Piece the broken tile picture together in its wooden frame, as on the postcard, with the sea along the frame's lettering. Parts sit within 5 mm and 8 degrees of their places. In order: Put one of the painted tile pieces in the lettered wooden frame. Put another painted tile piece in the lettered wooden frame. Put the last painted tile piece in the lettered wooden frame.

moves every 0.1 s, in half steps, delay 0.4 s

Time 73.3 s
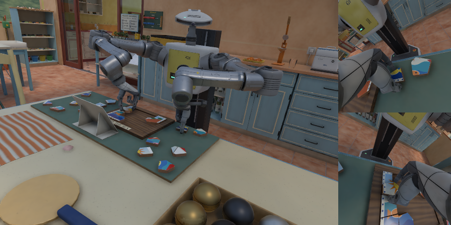C521 R455597505491600498588509547028t514520634i516579635m507548568r489547560e404523567 L524601470500600502486502401028t513481634i516422635m507453580r489457571e599539460

Rt499495500 Lt501494500i500503500
Lt500496499i500503499
Lt501492498i501507498m500500498r500500498
Lt500492498m500500496r500500497
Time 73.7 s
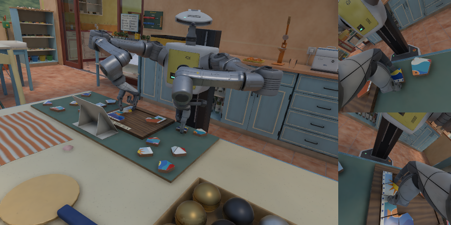C521 R455597505491600498588509547033t513517634i516582635m507548568r489547560e404523567 L524601470500600502486502401024t514479635i516426636m507453580r489457571e599539460

R499494504 L501492504t501492499i501507499r500500497
R499486504498500500500e499492504 L501480504t500494499i500505499m500500497r500500497
R495478505496500499500t500502500i500501500m500499504r500498503e499486506 L500468502t500495500m500500497r500500497
R488476506499502498500i500502500m500499506r500497507 L498462501t500495500i501505499r500499498
R473478510500504498500t500499500i500505500m500500506r500497507 L489462504
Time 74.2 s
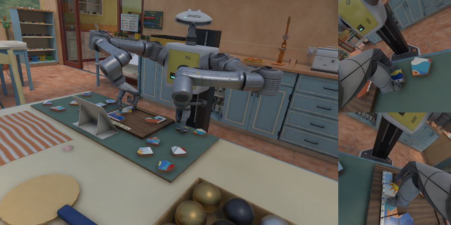C521 R455597505491600498588509547035t513514634i516582635m507548568r489547560e404523567 L524601470500600502486502401022t514478634i516427635m507453577r489457569e600539460

R449478515501508496500t500497500i500506500m500500507r500499506 L474464504498502501500
R418482524501510496500m500500506r500500504e473496545 L450470505496504501500
R394486531501512496500m500499505r500500503 L422474507496506501500
R379492534503512497500 L399482510496506499500
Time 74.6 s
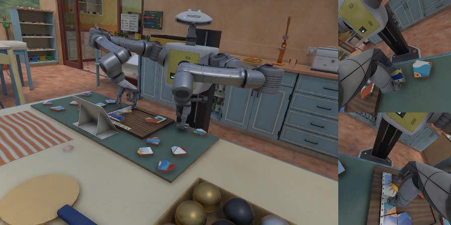C521 R454593506492600497588509547034t513516634i516584635m507547572r489544565e403521570 L524595470500600502486502401023t514479634i516427635m507453573r489456565e599536460

R373496534503510497500e474514549 L385488508496506501500
R373500534501510496500e480508543 L381494509496506501500
R373498536501510496500 L381498509495506503500
R375500537503510497500 L381500509493504503500t500493499i500506499e377502517
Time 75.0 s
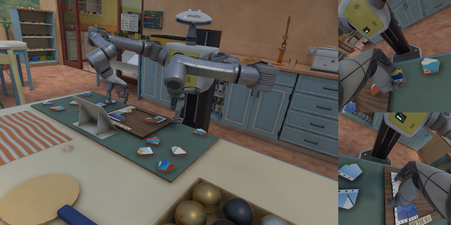C521 R433590511495600498592506539039t512513634i516589635m507547580r489544571e396521581 L508589471500600500482500402022t514478634i517427636m507453573r489456565e585536458

R377504535502510499500 L381502509493504503500i500507499m500500499r500499499e373500524
R388508530502512499500 L391504508493506503500t501491498i501508498m500500498r500499498e382506530
R404510525500512498500 L408508507495506505500t501491498e401508530
R430514521500510498500 L433512505495506505500t501492499m500499498e426506528
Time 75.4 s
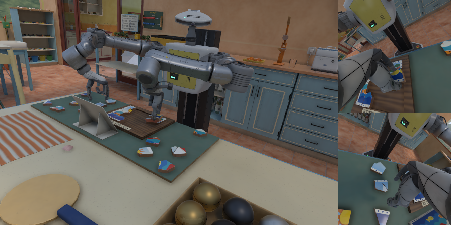C521 R409589517498600499594502533039t512513634i516589635m507547580r489544571e392523591 L487588471500600498479498402022t514478634i517427636m507453573r489456565e560537459

R454514514502508499500 L456514502495504505500t501492499r500500499
R478514507502506500500 L477512501495504503500
R493514503 L494512501t500493499i500507499
R500510500500502502500 L501510502t500494499i500505499m500501501r500500501
